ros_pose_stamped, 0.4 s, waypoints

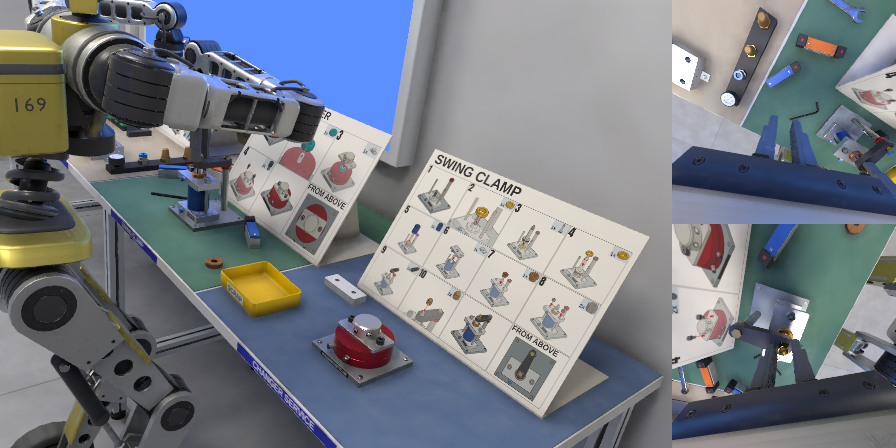R 292 93 151, 0 0 -100, -85 -53 0, 21. L 310 319 198, 0 0 -100, 34 -94 -1, 19. Base. Camera -252 -1067 567, 58 71 -40, 80 -58 12
right_pose: {position: {x: 0.2919, y: 0.0930, z: 0.1511}, orientation: {x: -0.874, y: 0.487, z: -0.001, w: 0.001}}
right_gripper: {position: 0.0211}
left_pose: {position: {x: 0.3105, y: 0.3195, z: 0.1979}, orientation: {x: -0.985, y: -0.172, z: 0.002, w: 0.003}}
left_gripper: {position: 0.0185}
base: {forward: 0.0000, left: 0.0000, turn_left: 0.000}

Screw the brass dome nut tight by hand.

right_pose: {position: {x: 0.2919, y: 0.0930, z: 0.1511}, orientation: {x: -0.993, y: 0.121, z: -0.001, w: 0.002}}
left_pose: {position: {x: 0.3106, y: 0.3196, z: 0.1982}, orientation: {x: -0.985, y: -0.172, z: 0.002, w: 0.003}}
base: {forward: -0.0002, left: 0.0000, turn_left: 0.000}
